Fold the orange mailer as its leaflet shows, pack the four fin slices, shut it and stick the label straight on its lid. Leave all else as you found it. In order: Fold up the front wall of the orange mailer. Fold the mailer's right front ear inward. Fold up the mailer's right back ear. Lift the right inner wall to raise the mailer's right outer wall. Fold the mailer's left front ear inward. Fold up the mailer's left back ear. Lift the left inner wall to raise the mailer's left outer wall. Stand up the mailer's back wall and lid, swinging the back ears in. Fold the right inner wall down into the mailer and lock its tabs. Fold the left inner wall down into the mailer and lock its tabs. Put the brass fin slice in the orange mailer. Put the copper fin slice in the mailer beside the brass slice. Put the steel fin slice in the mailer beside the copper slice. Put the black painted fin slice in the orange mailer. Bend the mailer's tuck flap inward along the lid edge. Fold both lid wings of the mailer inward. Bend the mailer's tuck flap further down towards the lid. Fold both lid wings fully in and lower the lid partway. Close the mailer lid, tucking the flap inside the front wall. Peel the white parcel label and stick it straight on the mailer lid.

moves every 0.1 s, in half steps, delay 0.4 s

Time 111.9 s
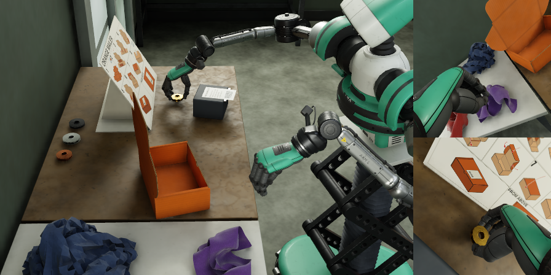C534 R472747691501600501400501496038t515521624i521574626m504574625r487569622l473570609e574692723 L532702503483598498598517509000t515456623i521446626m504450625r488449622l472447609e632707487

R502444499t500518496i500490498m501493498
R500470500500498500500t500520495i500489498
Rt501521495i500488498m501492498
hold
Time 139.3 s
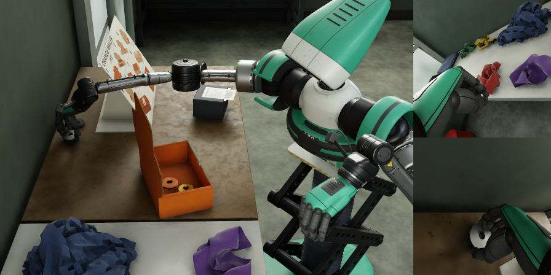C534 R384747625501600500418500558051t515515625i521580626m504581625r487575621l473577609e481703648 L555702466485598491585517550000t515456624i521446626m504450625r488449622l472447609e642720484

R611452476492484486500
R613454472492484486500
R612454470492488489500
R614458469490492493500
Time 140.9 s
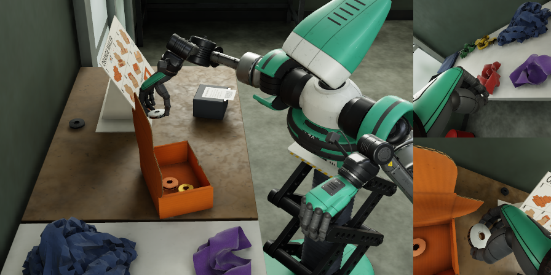C534 R463711599514598484405518525051t515514624i521579626m504580626r487573621l473575609e492695676 L555702466485598491585517550000t515456624i521446626m504450625r488449622l472447609e642719484

R537536446507440510500
R520540460506458508500
R505544476502478503500
R499530491500492500500
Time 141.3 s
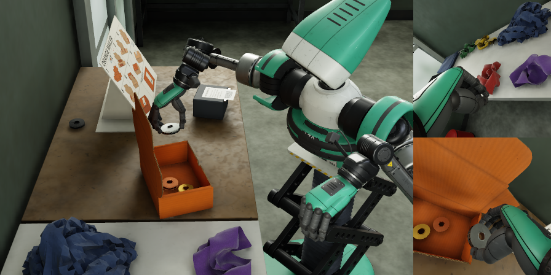C534 R472717586512599496403511481051t515514624i521579626m504580626r487573621l473575609e490696673 L555702466485598491585517550000t515456624i521446626m504450625r488449622l472447609e642719484

R499510498
hold
hold
R497524500500496500500
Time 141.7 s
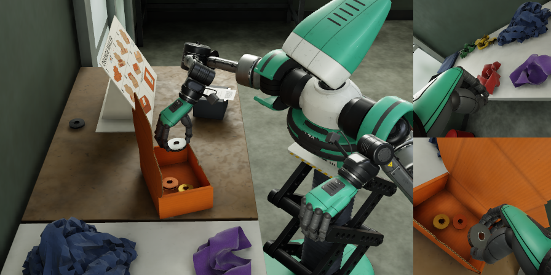C534 R477726578507600504413508452051t515514624i521579626m504580626r487573621l473575609e489698670 L555702465485598491585517550000t515456624i521446626m504450625r488449622l472447609e642719484

R496552501
R497570502500496500500
R500572503
R501560502
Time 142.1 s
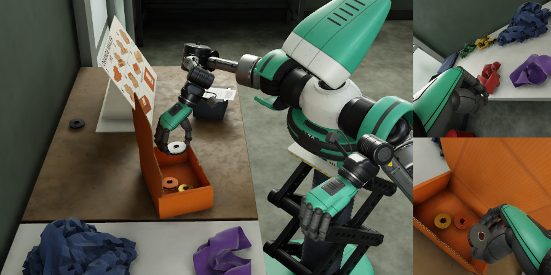C534 R477728577507600504413508451051t515514624i521579626m504580626r487573621l473575609e489698671 L555702466485598491585517550000t515456624i521446626m504450625r488449622l472447609e642719484

R500546500
R500536500
R501530502
hold
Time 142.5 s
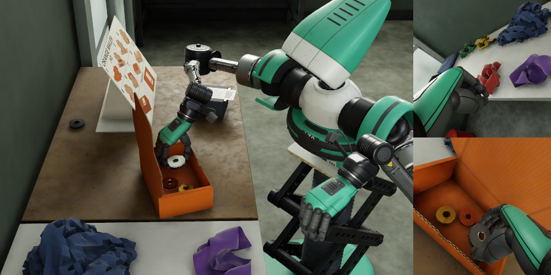C534 R476742578507600504415509448051t515514624i521579626m504580626r487573621l473575609e490701674 L555702466485598491585517550000t515456624i521446626m504450625r488449622l472447609e642719484

R500504500m501491498
R500500500
hold
Rt500517498i499490499m501493499
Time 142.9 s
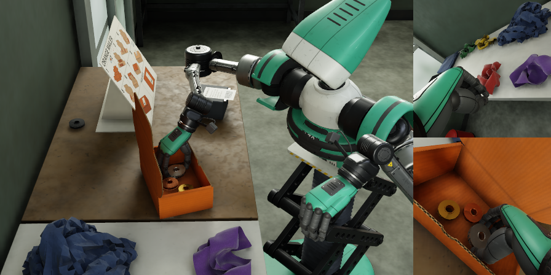C534 R476750578507600504415508448051t515514624i521579626m504580626r487573621l473575609e491703675 L555702466485598491585517550000t515456624i521446626m504450625r488449622l472447609e642719484

R500500500t500506500i500497500m500498500
Rt500499500i500501500m500501500r500501500l500501500
Rt500499500i500501500r500502500l500502500
Rt500499500i500502500m500502500r500503500l500503500
Rt500499500i500502500m500503500r500503500l500503500
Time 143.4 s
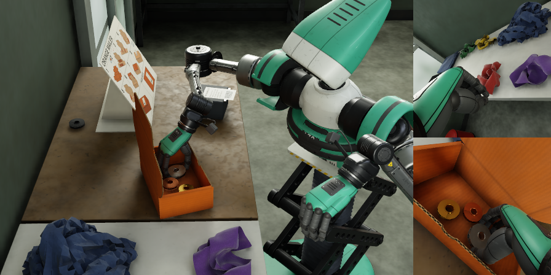C534 R476750578507600504415508448052t515513625i521579626m504580626r487573621l473575609e491703675 L555702466485598491585517550000t515456624i521446626m504450625r488449622l472447609e642719484

Rt500496500i500505500m500505500r500506500l500506500
Ri500505500m500505500r500510500l500508500
Rt500498500m500504500r500508500
hold
R500496500l500502500
